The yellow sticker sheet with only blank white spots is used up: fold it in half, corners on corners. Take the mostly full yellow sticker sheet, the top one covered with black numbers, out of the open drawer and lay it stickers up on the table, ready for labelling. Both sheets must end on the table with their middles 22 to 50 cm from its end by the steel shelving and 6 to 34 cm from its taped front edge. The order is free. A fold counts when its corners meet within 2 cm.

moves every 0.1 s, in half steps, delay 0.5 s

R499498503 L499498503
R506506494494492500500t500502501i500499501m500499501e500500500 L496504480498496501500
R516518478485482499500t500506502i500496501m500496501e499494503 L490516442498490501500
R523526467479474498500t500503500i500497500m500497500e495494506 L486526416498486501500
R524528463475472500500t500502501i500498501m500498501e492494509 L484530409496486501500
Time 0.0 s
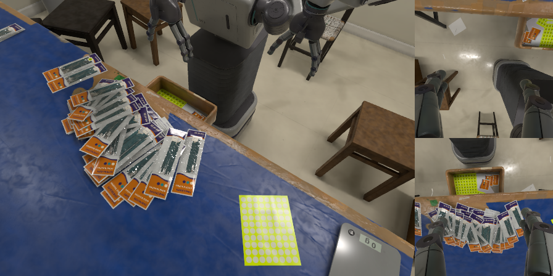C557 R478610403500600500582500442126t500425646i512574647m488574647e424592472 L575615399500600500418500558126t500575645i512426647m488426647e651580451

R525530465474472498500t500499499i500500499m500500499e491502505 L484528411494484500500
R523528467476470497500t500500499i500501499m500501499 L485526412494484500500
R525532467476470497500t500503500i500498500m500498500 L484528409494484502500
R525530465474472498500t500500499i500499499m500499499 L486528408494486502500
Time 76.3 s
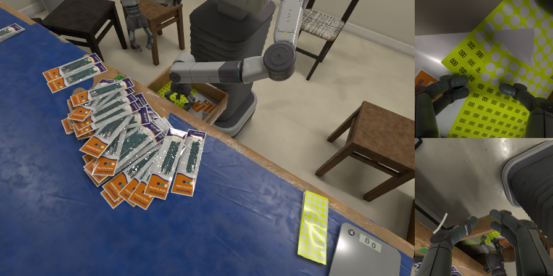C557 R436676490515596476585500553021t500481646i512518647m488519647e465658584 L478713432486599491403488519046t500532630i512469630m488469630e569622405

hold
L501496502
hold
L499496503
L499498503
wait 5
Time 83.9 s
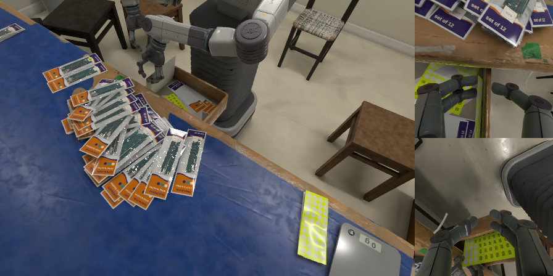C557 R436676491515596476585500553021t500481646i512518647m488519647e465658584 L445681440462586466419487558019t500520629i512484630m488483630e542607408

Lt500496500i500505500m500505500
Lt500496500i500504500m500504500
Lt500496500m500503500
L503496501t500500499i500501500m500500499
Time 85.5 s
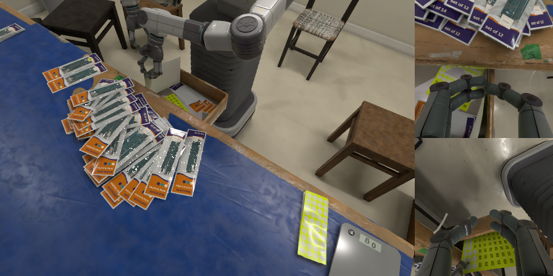C557 R436676491515596476585500553021t500481646i512518647m488519647e465658584 L446675440470587460418499558000t500509629i512496630m488495630e538603409

L516444491499494498500
L513464494
L506484498
hold
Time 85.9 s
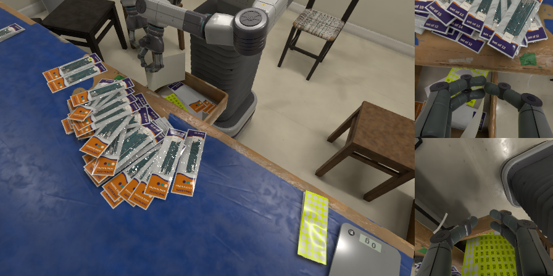C557 R436676490515596476585500553021t500481646i512518647m488519647e465658584 L450665438475587458416502555000t500509629i512496630m488496630e539597407

hold
hold
hold
hold
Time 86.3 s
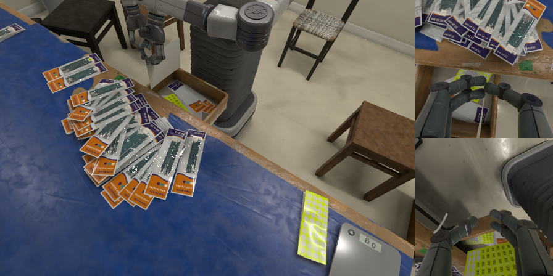C557 R436676491515596476585500553021t500481646i512518647m488519647e465658584 L452654436478587457414503551000t500509629i512496630m488496630e540593405

hold
hold
hold
hold
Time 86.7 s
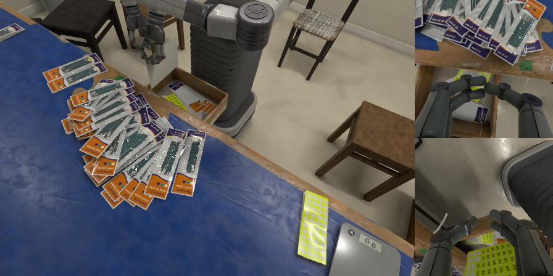C557 R436676491515596476585500553021t500481646i512518647m488519647e465658584 L452654436478587457414504551000t500509629i512496630m488496630e540593405

L517474488500498500500
L532450475501496497500
L541434464501494497500
L543438463501494497500
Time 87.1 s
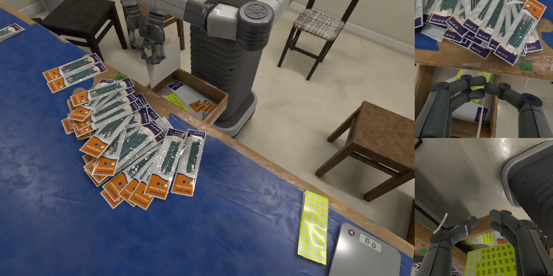C557 R436676491515596476585500553021t500481646i512518647m488519647e465658584 L452654436478587457414504551000t500509629i512496630m488496630e540593405

L544446459499494498500
L546452452499492498500i500504498
L551460444501490497500
L555468434502488499500
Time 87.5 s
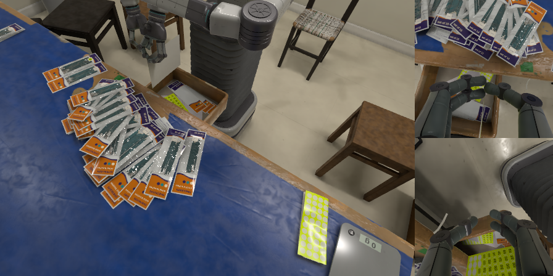C557 R435676491515596476585500553021t500481646i512518647m488519647e465658584 L455650434479588457413504550000t500509629i512496630m488496630e543590403

L560476424502486499500
L561484420501486497500
L563486419499486498500
R506498500500498500500t500498500i500502500m500502500e503504491 L564486417500486500500
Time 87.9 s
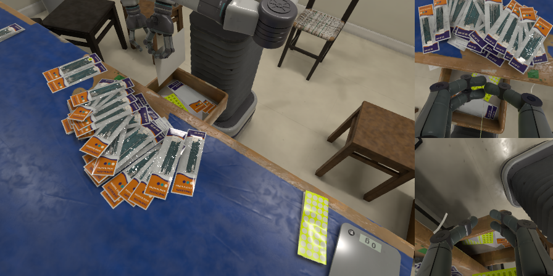C557 R436676491515596476585500553021t500481646i512518647m488519647e465658584 L464639425482588456411505546000t500509629i512496630m488496630e553585398

R532500488503494501500e523514472 L562486417500486500500
R559504473504490505500e532518461 L559488416500484500500
R575504466506486505500t500498500i500502500m500502500e521514466 L558492412500484500500
R578506467506486505500i500502500e502508474 L556494411500486500500
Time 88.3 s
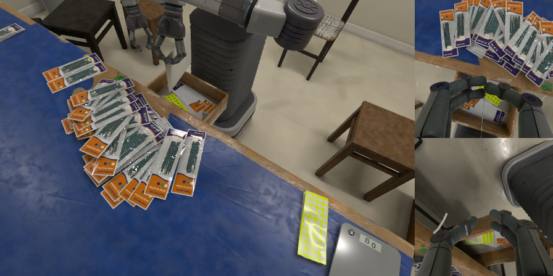C557 R436676490515596476585500553021t500481646i512518647m488519647e465658584 L476634410487589456408505538000t500509629i512496630m488496630e567583394

R577506465506488505500t500498500i500502500m500502500e496508474 L554496412500486500500
R575506466506488505500i500502500e497510470 L551498410500484500500
R576504468506486505500t500498500i500502500m500502500e499510465 L549498411498486501500
R574504468503486503500e502510461 L549498411498486501500
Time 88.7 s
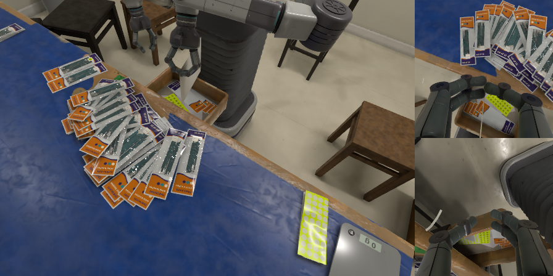C557 R441676488514596478582501557024t500479646i512520647m488520647e469660580 L489632393491589455404505528000t500509629i512496630m488496630e584581392

R575506466503486503500t500498500i500502500m500502500e504510459 L551500410498486501500
R575506466506486505500 L549500411498486501500
R577504465506488505500t500497500i500503500m500503500e484506450 L549498409498486501500
R578506467505488503500t500498500i500502500m500502500e461502449 L547500410498486501500
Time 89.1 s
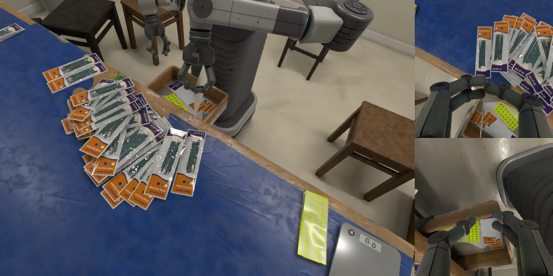C557 R457678481513598484577501564028t500477646i512522647m488522647e470662575 L501632374496589455402505518000t500509629i512496630m488496630e597581393

R574506468503486503500t500497500i500503500m500503500e446498444 L543500411498488501500
R568506470503486503500e452496440 L536502415498490501500
R545502482503492501500e470496457 L532504414
R517500495 L528506416498496501500
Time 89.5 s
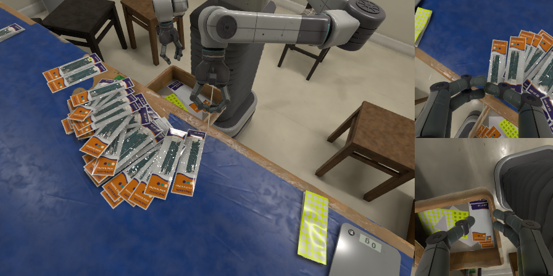C557 R473679474511599488570501571032t500475646i512524647m488524647e470664567 L511632356500589454400504508000t500509629i512496630m488496630e604581395

L525508419
L519508421
L518508419
L516508419
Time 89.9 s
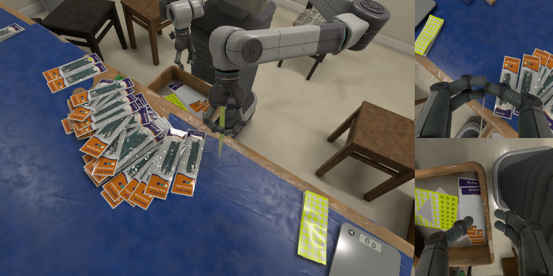C557 R488681467508599493563501578037t500472646i512527647m488527647e462664555 L521633337504588453400504499000t500509629i512496630m488496630e607582395

L516510419
L517510421t500497499
L519508421
L516506426
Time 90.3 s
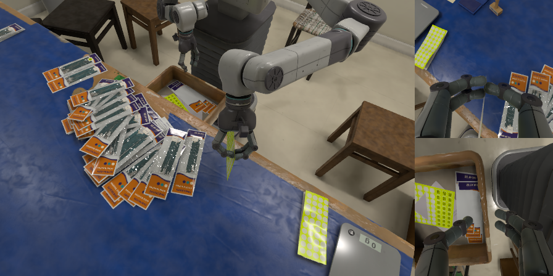C557 R491681466508599493562500578039t500472646i512527647m488527647e460663553 L526636319505588453400504497000t500509629i512496630m488496630e605583395

L510504453
hold
L501494502498500501500
hold
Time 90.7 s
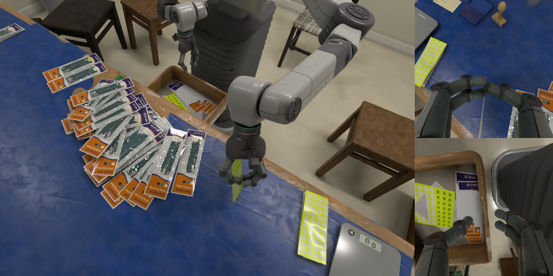C557 R491681466508599493562500578039t500472646i512527647m488527647e460663554 L530638302505588454400504497000t500509629i512496630m488496630e597584393

R501502502 L501498504499498503500
R499522503 L506510505499492509500
R499544503 L516522505500488519500
R496556501 L527524506500488527500
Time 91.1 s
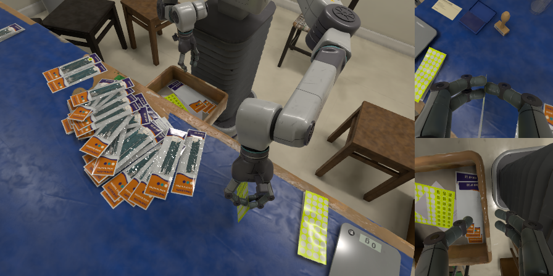C557 R490681466508599493562500578039t500472646i512527647m488527647e460663554 L533640291505588453400504497000t500509629i512496630m488496630e589584392

R497554499 L535520506501492531500
R494538494 L541512504501496535500
R488522487 L543510503499498538500
R480508477 L545510504500500540500
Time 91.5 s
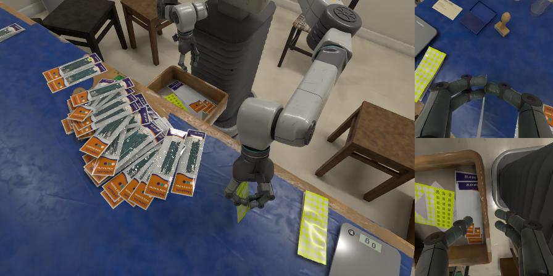C557 R490683466508599493562500578039t500472646i512527647m488527647e460663554 L533641291503588453400501495000t500509629i512496630m488496630e590585393

R478500471e499502471 L542512506499502538500
R472496465m500497499e500502466 L543514503499500538500
R469498462i500497499 L540520502499500538500
R468498460m500496499 L539520502500500540500
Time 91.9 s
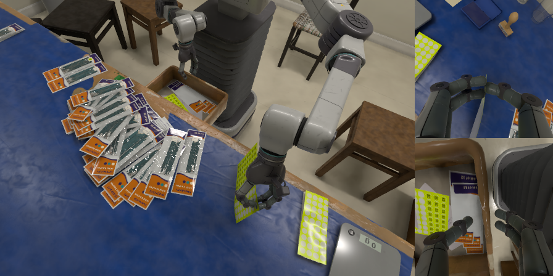C557 R490694466508599494562500578039t500472646i512527647m488527647e458663557 L539646292488587453403481489000t500509629i512496630m488496630e603590395

R468496460m500495499 L537524503499500538500
R469496462i500497499m500495499 L537524503498500539500
R472496465 L532526502498500539500
R475496468i500496499m500494499 L532530502498500539500
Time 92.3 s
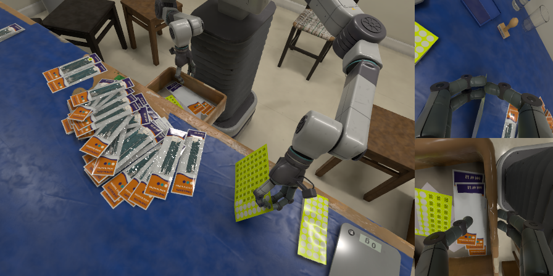C557 R486695460508599494562500578041t500472646i512529647m488530647e457663553 L548649292465581452411455489000t500509629i512496630m488496630e617595400

R480496475 L526534502499500538500
R486496483 L528536504500500540500
R494492494i500497500m500495499 L523534505499500538500
R501488502 L516520503497500524500
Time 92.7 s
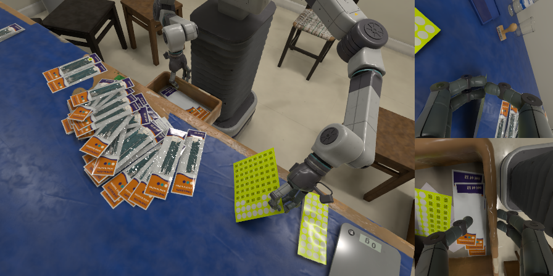C557 R480695452508599494562500578040t500472646i512528647m488529647e455662546 L555654292445568452427433489000t500509629i512496630m488496630e625602406

R505484509
R503486510
Ri500501500m500497500
Ri500502500m500501500 L499496504
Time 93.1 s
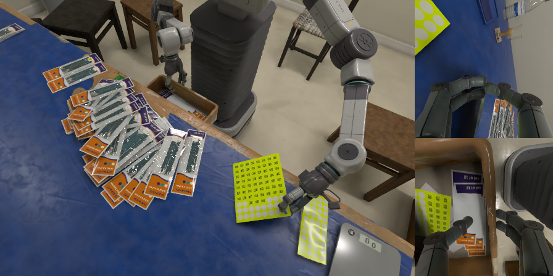C557 R476695446508599494562500578038t500472646i512527646m488527647e454661541 L562662292427548451450414489000t500509629i512496630m488496630e625616412

Rm500503500
R501494502m500503500 Lm500503499
R501476504e508500491 Lt500499499i500501499m500501499
R502454506e508500485 Lt500501500i500499500m500499500
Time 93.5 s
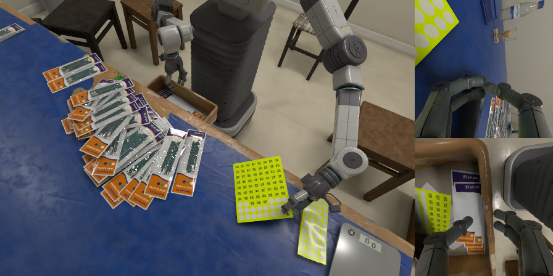C557 R477693447508599493562500578036t500472646i512525646m488524646e454661542 L563664292424542451457410490000t500509629i512496630m488496630e624618412

R499444509e501498485 Lt500502500
R491444511500504500500e481492485 Lt500502500i500498500m500498500
R482446516500506500500e457484490 Lt500503500i500497500m500497500
R473448521500508500500e436476497 L499496503501500497500t500502500
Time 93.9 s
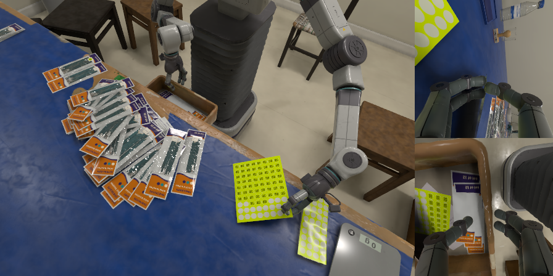C557 R476693447508599493562500578037t500472646i512527646m488526646e454661542 L563664292424542451456411490000t500509629i512496630m488496630e624618413

R463452529500512500500e428472506 L499500503501502485500t500507500i500490500m500491500
R452452534500514500500e425466515 L499504503502506472500t500502500i500496500m500496500
R447454538502516499500e423462522 L499506504501508464500t500506500i500492500m500492500
R445454538501518497500e422456527 L501506504501506462500t500501500i500497500m500497500
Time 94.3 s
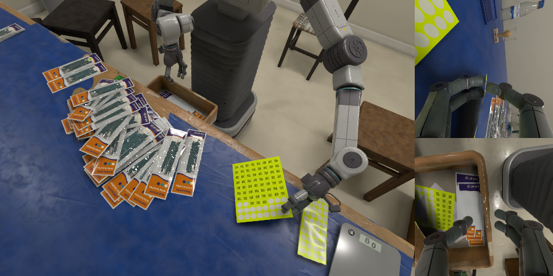C557 R476683448508599493563500578038t500472646i512527646m488526646e454661540 L563664292424542451456411490000t500511629i512495630m488494630e624618413

R443454539499518498500e424450532 L505508503502506461500t500507500i500492500m500492500
R443454539500518500500e425444536 L505508503503508463500t500501500i500498500m500498500
R443454539500518500500e428438537 L513506502504508467500t500506500i500493500m500493500
R448460535500516500500e436438537 L520506502507506470500t500501500i500498500m500498500
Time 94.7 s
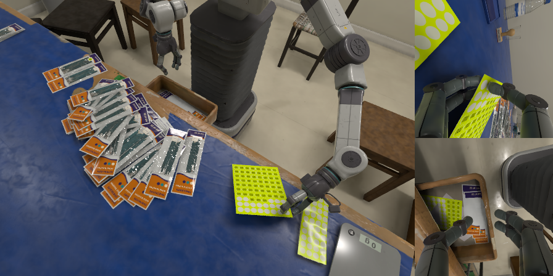C557 R469673453507599492569501572038t500472646i512527646m488526646e439655542 L563665292427550453448415490011t500516630i512488630m488488630e624616411

R465472524500510500500e461458523 L526502502507504477500t500503500i500495500m500496500
Re483482507 L528494502507504481500t500502500
L528486504506504486500m500498500
L524474503505502490500
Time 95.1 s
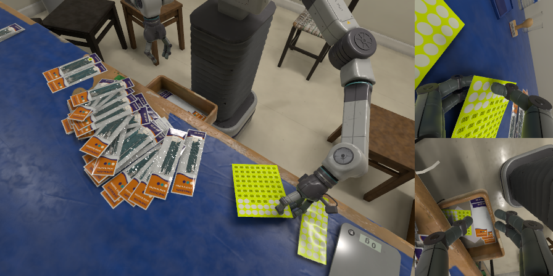C557 R457664461506599491578501563038t500472646i512527646m488526646e423645549 L563668292441568457427432492021t500521629i512482630m488482630e623608407

L518458503503502491500
L513448507503504489500
L509438516504506486500
L510436526505506484500
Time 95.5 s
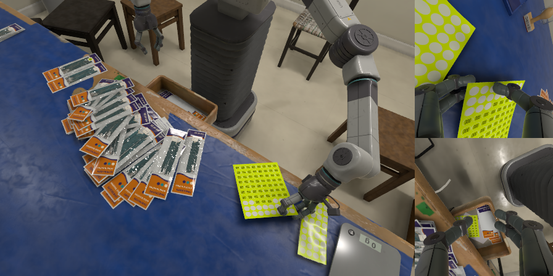C557 R450659465505599491582501557038t500472646i512527646m488526646e414636554 L569670292452580463416446492028t500523629i512478630m488478631e620604404

L511436543507508483500
L511436555507512481500
L514434563507514481500
L512434565507514481500
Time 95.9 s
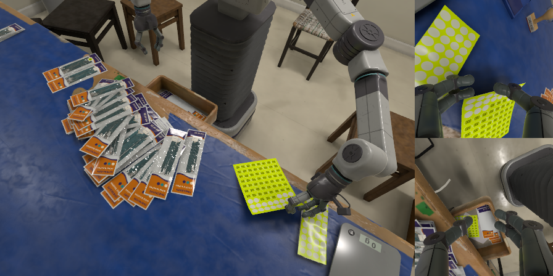C557 R450659465505599491582501557038t500472646i512527646m488526646e414636554 L573663293458584466412453493030t500524629i512477630m488477631e621600403

L513434567506514479500
L512440563507514481500
L506460540505510488500
L503480516
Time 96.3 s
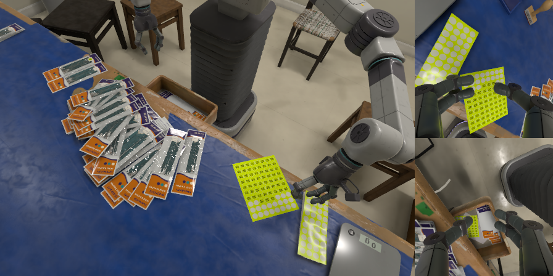C557 R450659465506599491582501557038t500472646i512527646m488526646e415636554 L576649302468591473406466497030t500524629i512477630m488477631e630590406

hold
hold
hold
L497494505
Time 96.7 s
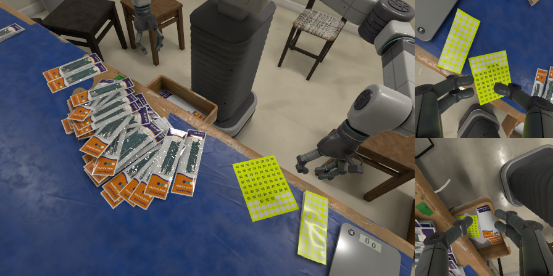C557 R450659465506599491582501557038t500472646i512527646m488526646e415636554 L578639313477595478403477504030t500524629i512477630m488477631e635586410

R497498505 L495494506
L495494506
hold
hold
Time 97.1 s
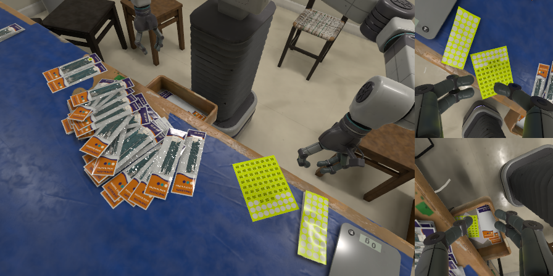C557 R450659465506599491582501557038t500472646i512527646m488526646e415636554 L579637315479596480402479506030t500524629i512477630m488477631e636585410

hold
hold
hold
hold
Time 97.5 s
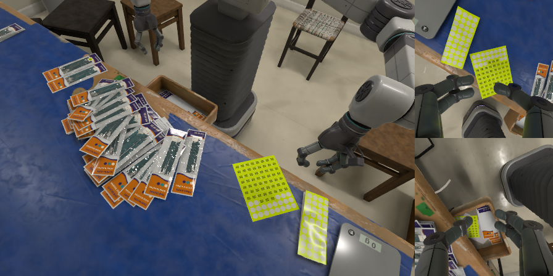C557 R449659465505599491582501557038t500472646i512527646m488526646e414636554 L578636315478596480402479506030t500524629i512477630m488477631e636585410

hold
hold
hold
hold
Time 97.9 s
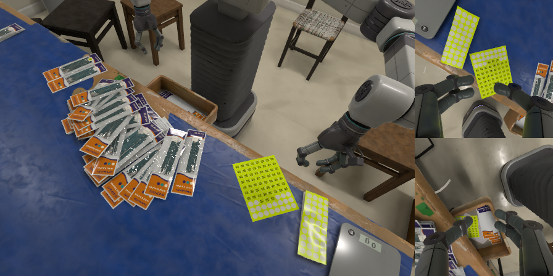C557 R449659465506599491582501557038t500472646i512527646m488526646e414636554 L578636315478596480402479506030t500524629i512477630m488477631e636585410

hold
hold
hold
hold
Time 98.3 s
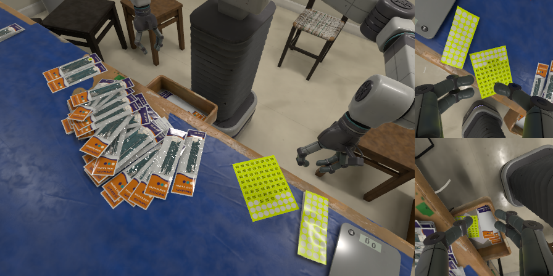C557 R449659465506599491582501557038t500472646i512527646m488526646e414636554 L578636315478596480402479506030t500524629i512477630m488477631e636585410

done
